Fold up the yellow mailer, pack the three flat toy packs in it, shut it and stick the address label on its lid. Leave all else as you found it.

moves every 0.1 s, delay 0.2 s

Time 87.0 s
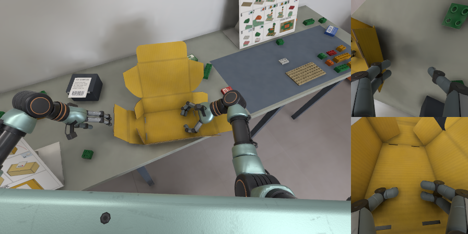C560 R509668342421562500488484598040t500471629i512528631m488528630e555624264 L430654330546586522412548496077t500548645i512453647m488454647e384606241 E502560

L545493511503503480500
L543493510502503480500
L543498510503504478500
L537504509504505475500
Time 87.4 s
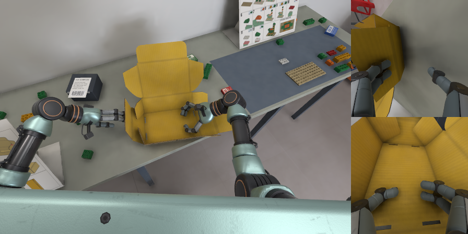C560 R509668342421562500488484598040t500471629i512528631m488528630e555624264 L449651334571567523431572502077t500548645i512454647m488454647e396615243 E502560

L531508508504505471500
L526511502504505469500
L522510496504505472500
L514507495503503482500i500499499
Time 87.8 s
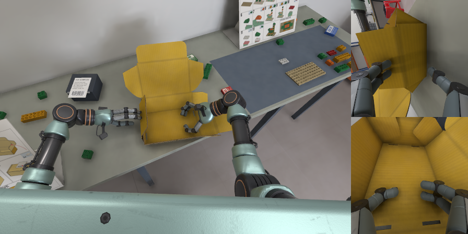C560 R509668342421562500488484598040t500471629i512528631m488528630e555624264 L462653335593531519467594512077t500548645i512454647m488454647e408622245 E502560

L506503499501501493500
hold
hold
hold
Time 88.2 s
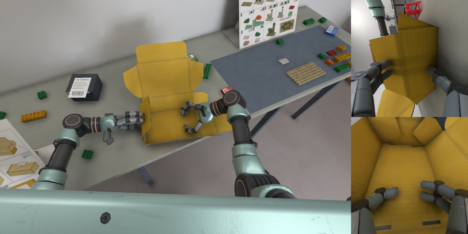C560 R509668342421562500488484598040t500471629i512528631m488528630e555624264 L465654333596520518478596514077t500548645i512453646m488454647e412624246 E502560

R503504500 Li500500501
R509492502
R527490506497500501500 Li500501501
R545491508495499503500t500499499m500500499
R555495507494499503500m500498497 Li500503500
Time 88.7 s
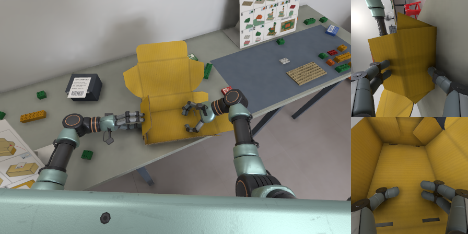C560 R514666342422562499488486598040t500472631i512528631m488531634e558624263 L465654332596520518477597513078t500548645i512451647m488454647e412623244 E502560

R556495508494499503500m500497497 Li500503500
R555496509493499502500m500498498 Li500503500
R551497510494499502500 Li500503500
R533498506496499501500
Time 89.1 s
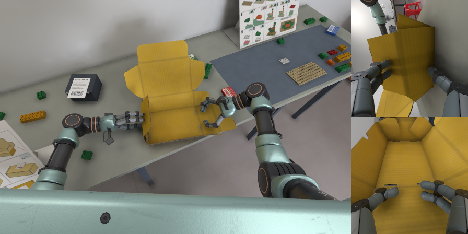C560 R539664346419558491487496599040t500471630i512528631m488528631e574619272 L464654332596520518477596513077t500548645i512452647m488454647e411623244 E502560

R512499501 Li500504500
hold
hold
hold
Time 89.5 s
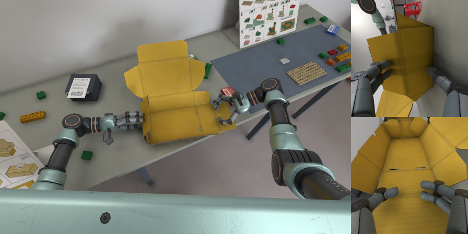C560 R545663347419557490486498599040t500471630i512528631m488528631e579615276 L464654332596520518477596513077t500548645i512453647m488454647e411623244 E502560

hold
R499501499
R499501499
hold
R500500500
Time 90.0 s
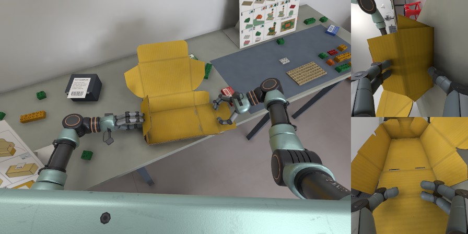C560 R544664347419558490486498599040t500471630i512528631m488528631e578615276 L464654332596520518477596513077t500548645i512454647m488454647e411623244 E502560

hold
hold
Rt500497502i500503502m500503502
Rt500480509i500520510m500520510
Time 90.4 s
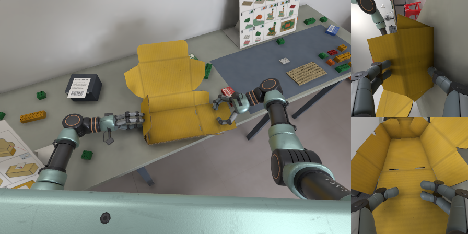C560 R544664347419558490486498599040t500471630i512528631m488528631e578615276 L464654332596520518477596513077t500548645i512454647m488454647e412623244 E502560

Rt500453508i500548510m500548510 Li500502500
Rt500440498i500564498m500564498
Rt500449489i500555488m500555488
Rt500469487m500532486
Rt500484491
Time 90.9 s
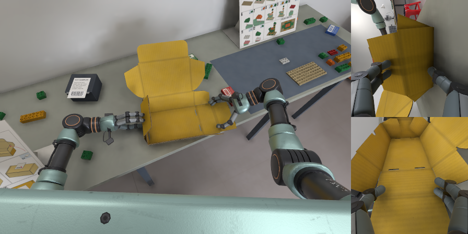C560 R544664347419558490486498599126t500421638i512581640m488581640e578615276 L464654332596520518477596513077t500548645i512454647m488454647e412623244 E502560

Rt500492495
Rt500495496
Ri500501499
R504499496t500500499 Li500502501
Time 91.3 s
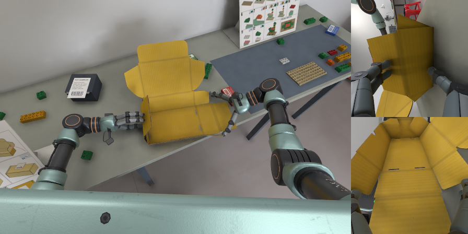C560 R544664347419558489486498599126t500398626i512602629m488602629e578615276 L464654332596520518477596513077t500548645i512454646m488454647e412623244 E502560

R511498490
R509495481497497501500t500500499
R497492472491491502500 Li500502500
R483492473487488503500
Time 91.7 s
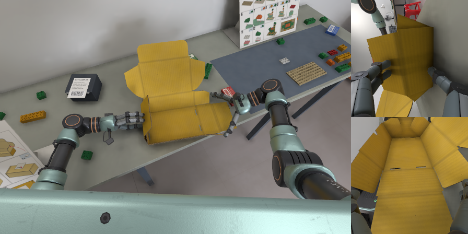C560 R547664345419558489486498599126t500399626i512602629m488602629e581616273 L464654332596520518477596513077t500548645i512454647m488454647e412623244 E502560

R475494483486488505500t500498499
R476498493489491504500
R483503497
R492506498 L502499499501500499500i500501499
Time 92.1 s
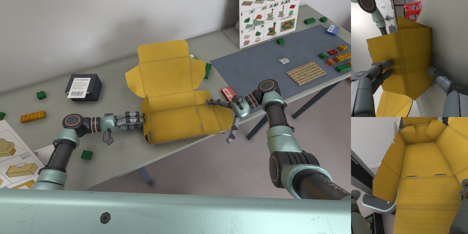C560 R539661335420548466469515594126t500398626i512602629m488602629e575614279 L464654332596520518477596513077t500548645i512454647m488454647e412623244 E502560

R497508497 L504499499501500496500
R500506498 L506500499501500494500i500500499
R500505499499500500500 L506500500501500493500i500499500
L504500501501499495500i500498500
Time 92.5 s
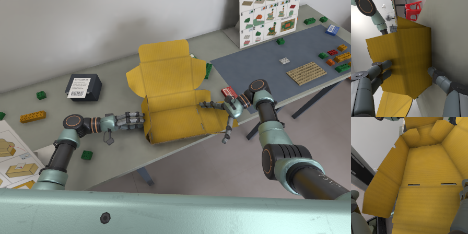C560 R537663335420548465468514594126t500398625i512602629m488603628e573614280 L466654332597515518482597514076t500548645i512455646m488454647e413624245 E502560

R500503499 L502500501
hold
L501500500500500500500i500499501
hold
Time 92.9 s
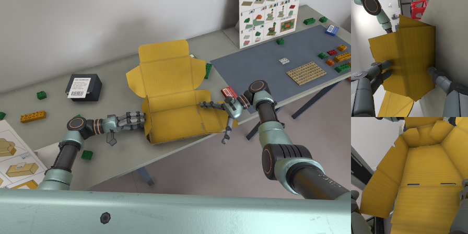C560 R537664336419548466468513594126t500398625i512602629m488602629e573614280 L467654333598510519487598515077t500548645i512454646m488454647e415624246 E502560

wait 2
R503503500497496499500
R506502501497493499500
hold
R502502499496498499500 Li500501500
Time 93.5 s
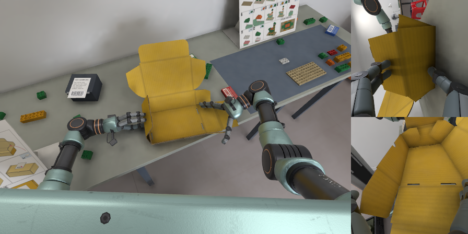C560 R538664336421548462464513592126t500398625i512602629m488602629e573612283 L467654333598510519487598515077t500548645i512453647m488454647e415624246 E502560

hold
hold
Rt500509509
Rt500514513 Li500502500
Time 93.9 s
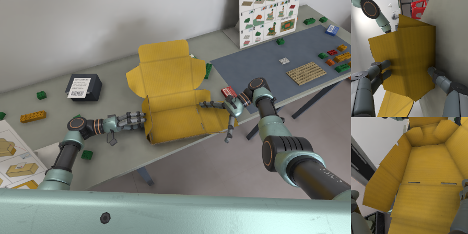C560 R538664336422548460462513592126t500398625i512602629m488602628e573611285 L467654333598510519487598515077t500547645i512453647m488454647e415624246 E502560

R500502499497500499500t500521516
Rt500514510
Rt500522513
Rt500526513 Li500502499
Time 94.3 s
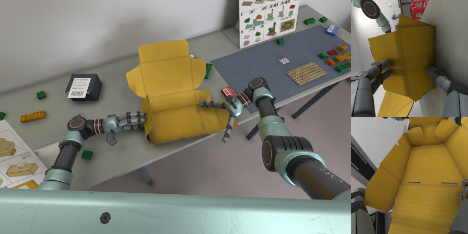C560 R539664336422548460461514591126t500408636i512602629m488603628e573610285 L467654333598510519487598515077t500547645i512453647m488454647e415624246 E502560

Rt500526512
Rt500527511
Rt500526510 Li500502500
Rt500522507
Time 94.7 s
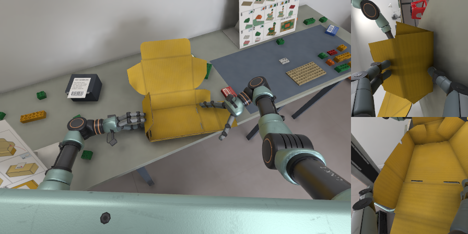C560 R539663336423548458461516591126t500427647i512602629m488603628e573610286 L467654333598510519487598515077t500547645i512453646m488454647e415624247 E502560

R498504498t500507502
Rt501502500m500502498 Li500501501
Rt500495498m500499500
Rt500488496
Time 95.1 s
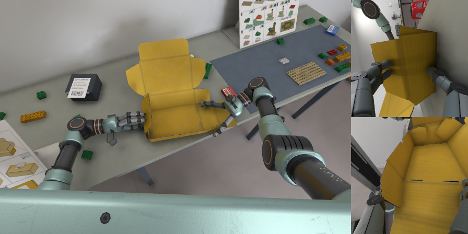C560 R539664336422548460462514592126t500446653i512602629m488603628e573611285 L467654333598510519487598515077t500547645i512454646m488454647e415624246 E502560

Rt500489497m500501500
Rt500492497m500501499
Rt500495498 Lt500500501
Rt500495498m500499500
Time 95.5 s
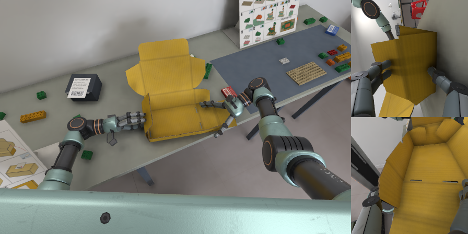C560 R539664336422548461462513592126t500436650i512602629m488603628e573611284 L467654333598510519487598515076t500547645i512454647m488454647e415624246 E502560

Rt500494497
hold
Lt500500499i500501500
Li500501500
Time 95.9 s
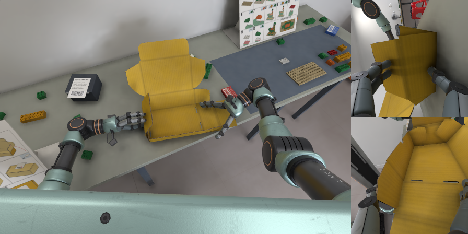C560 R539664336422548461462513592126t500430647i512602629m488602629e573611284 L467654333598510519487598515077t500548646i512454647m488454647e415624246 E502560

Li500500499
Li500500499
Li500499500
R500501497t500480489i500494504m500493505
R503496498t500470480i500501500m500499501 Li500500501
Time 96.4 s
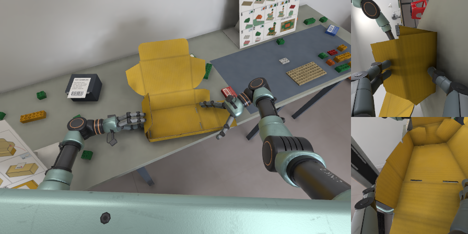C560 R539664336422548461462513592126t500429646i512602629m488602629e573611284 L467654333598510519487598515076t500547645i512454646m488454647e415624246 E502560

R508491499497500499500t500473481
R517491505501506498500i500503498m500501499
R523496513506513497500m500501499 Lt500501501
R523503520508514497500t500498498m500501499
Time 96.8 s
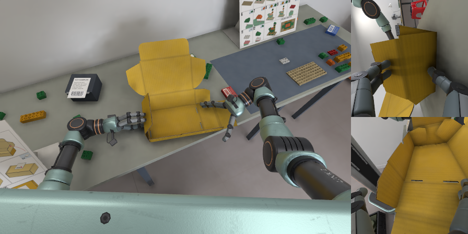C560 R541662336422548461463515592126t500402629i512603629m488601630e575611283 L467654332598510519487598515077t500547645i512453647m488454647e415624245 E502560

R517508526509510499500
R507510529509507499500
R498510527508506499500 Li500502500
R496506516505503499500 L500499499t500499499
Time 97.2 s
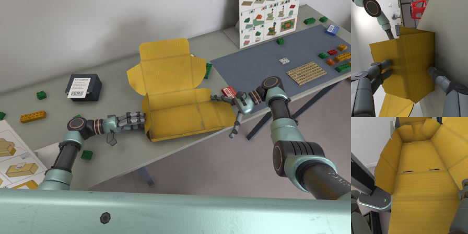C560 R549665348418555482481503598126t500398626i512602629m488601629e580609284 L467654333598511519487598515078t500548646i512453647m488454647e414624246 E502560

hold
hold
hold
hold
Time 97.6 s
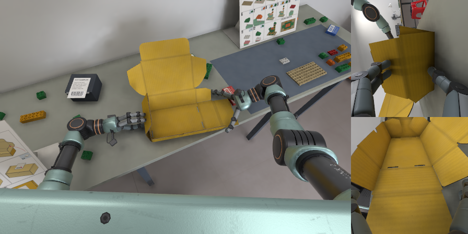C560 R548666352418556487483499599126t500398626i512602629m488601629e579607287 L467654332598510519487598515077t500547645i512453647m488454647e415624245 E502560

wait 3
R500498499
Li500502499
Lt500501500
Lt500501501
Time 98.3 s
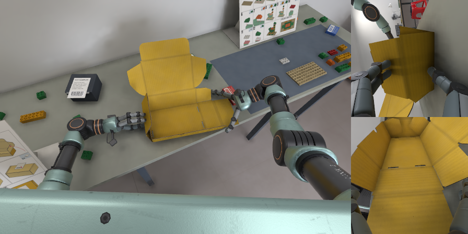C560 R548666352418556487483499599126t500398626i512602629m488601629e579607286 L467654332598510519487598515076t500547645i512454646m488454647e415624245 E502560

Li500501500
R499499499501501499500
R498504503503501494500
R496508505505500489500
R490505504504500491500 Lt500499499
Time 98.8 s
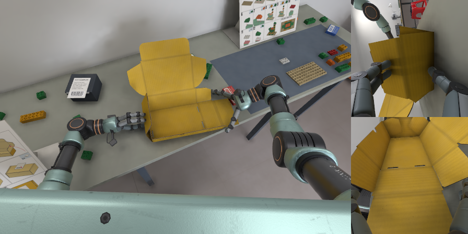C560 R548667352420559488484498599126t500398626i512602629m488601629e578609285 L467654332598510519487598515077t500548646i512454646m488454647e415624245 E502560

R485501498 Li500500501
R478498495499499504500
R473497493497497509500
R468496492496497513500i500498501
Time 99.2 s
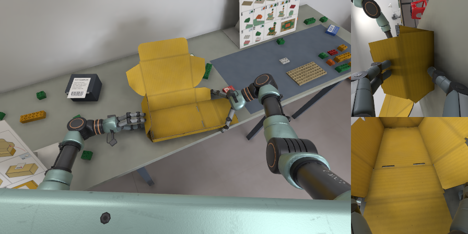C560 R542669353424564490484496599126t500398626i512604627m488601629e574611283 L467654332598510519487598515076t500547645i512453647m488454647e415624245 E502560

R466496491496497513500i500497502
R468498491497497508500 Lt500501501
R474497494i500499500
R483498495i500501499
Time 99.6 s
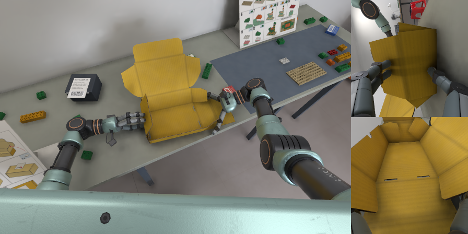C560 R530667350415550484481499598126t500398625i512601630m488601629e570610285 L466654332598511519486598515077t500547645i512454647m488454647e414624245 E502560

R489498497500500500500
Ri500503498
hold
Ri500502499
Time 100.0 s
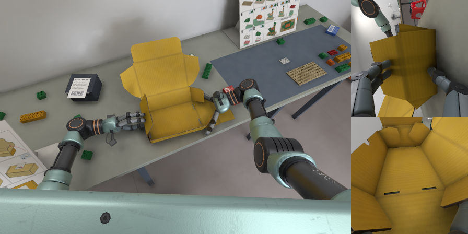C560 R525667349415550484481499598126t500398625i512602629m488601629e567612284 L466654332598511519486598515077t500547646i512454647m488453647e414624245 E502560

R499499498
R499499498
Ri500499501 Lt500501500
Ri500498501
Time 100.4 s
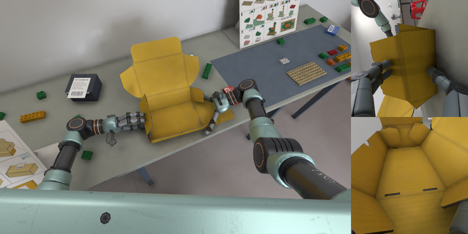C560 R525667349415550484481499598126t500398625i512604627m488601629e567612283 L466654332598511519486598515077t500547646i512454647m488453647e414624245 E502560

R500499498
R501499494i500497501
R502500490i500498501
R502500487i500498501
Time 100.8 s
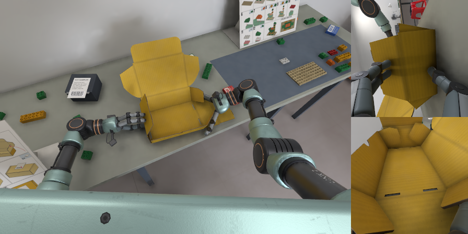C560 R525667349415550484481499598126t500398625i512603628m488601629e567613282 L466654332598511519486598515077t500548646i512454647m488453647e414624245 E502560

R501500487 Li500500499
R500500490i500499500
Lt500501499
hold
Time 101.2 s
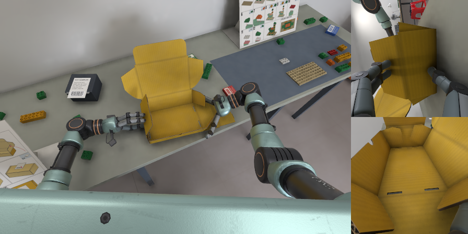C560 R526667345415550485482498598126t500398625i512602629m488601629e568616277 L466654332597511519486598515077t500548646i512454646m488453647e414624245 E502560

R498500497
Li500500501
Lt500500501
Rt500509509i500495505
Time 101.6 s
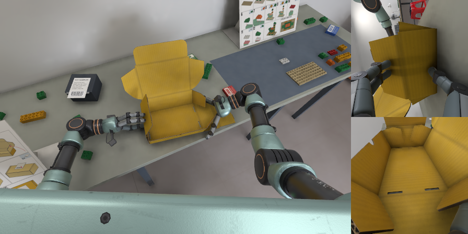C560 R526667345415550485482498598126t500398625i512602629m488601629e568616277 L466654332597512519486598515078t500548645i512454647m488453647e414624245 E502560

Rt500511511i500488510
Rt500509509
Rt500501502i500486511
Rt501497498i500487510
Rt501496497
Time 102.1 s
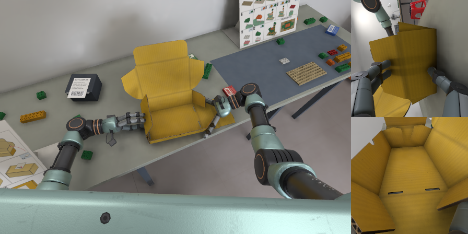C560 R526667345415550485482498598126t500407635i512602629m488601629e568616277 L466654332597512519486598515077t500548645i512453647m488453647e414624245 E502560

Rt501498498i500488509
hold
hold
hold
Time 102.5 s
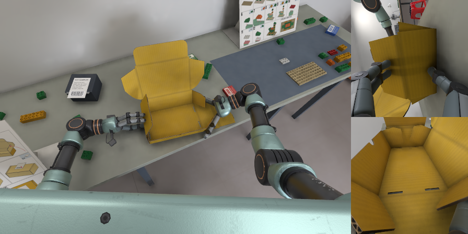C560 R526667345415550486482498598126t500404632i512602630m488601629e568617277 L466654332597512519486598515077t500547645i512453647m488453647e414624245 E502560

Rt500504503
Rt500507506
Rt500506505
Rt500503502
Rt500499499
hold
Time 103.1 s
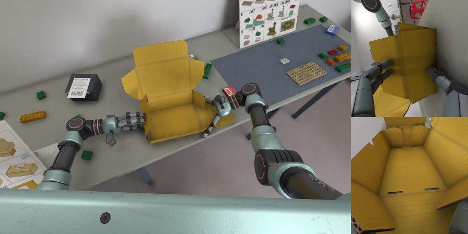C560 R526667345415550486482498598126t500409637i512602630m488601629e568617277 L466654332597512519486598515077t500548645i512453647m488453647e414624245 E502560

Rt501498498
hold
hold
hold
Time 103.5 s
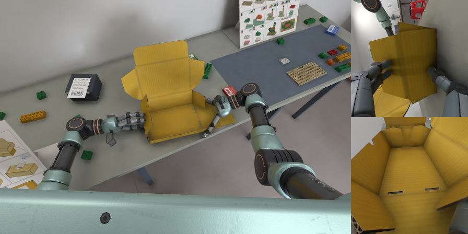C560 R526667345415550486482498598126t500408635i512602630m488601629e568617277 L466654332597512519486598515077t500547645i512453647m488453647e414624245 E502560

hold
Ri500495504
Ri500488509
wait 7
R500500498
R502500498
hold
hold
hold
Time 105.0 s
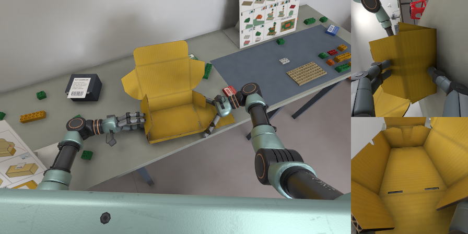C560 R526667345415550485482498598126t500407635i512600631m488601629e569616277 L466654332597511519486598515077t500547645i512453647m488453647e414624245 E502560

Rt500506505
Rt500519511 Li500500499
Rt500525514i500489508
Rt500526512
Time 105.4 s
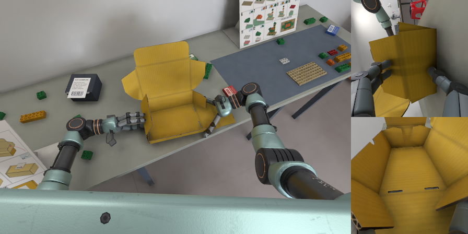C560 R526667345415550485482498598126t500413639i512600631m488601629e569616278 L466654332597511519486598515077t500548645i512453647m488453647e414624245 E502560

Rt500526510
R498501500t500517506i500489508
Rt500511504i501487509
Rt500506502i502485510
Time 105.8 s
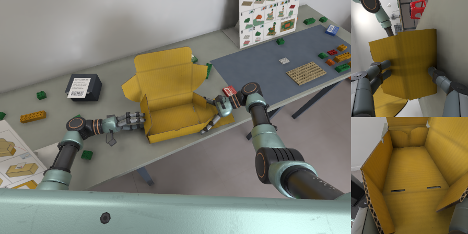C560 R527667345415550483480499598126t500434649i512598633m488601629e569616278 L466654333597512519485598515078t500548645i512453646m488453647e414624245 E502560

hold
Li500500501
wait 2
R496501496500501500500 L501499500500502498500
R495501492500503500500 L499499500500504498500
R493501488500504500500 L497499500500505499500
